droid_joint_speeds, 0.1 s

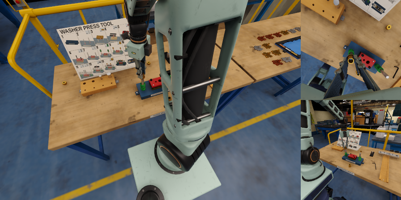R joints -24 11 -26 117 6 54 -51, 427 0 168, 0 0 -100, 71 -70 0, 23. Torso joints 383. Base. Camera -15 111 625, 50 -18 -85, -34 -94 0

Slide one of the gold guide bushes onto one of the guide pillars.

[0.03, 0.04, 0.00, -0.01, 0.02, -0.02, -0.05, 0.90, 0.000, 0.000, 0.000, 0.00]
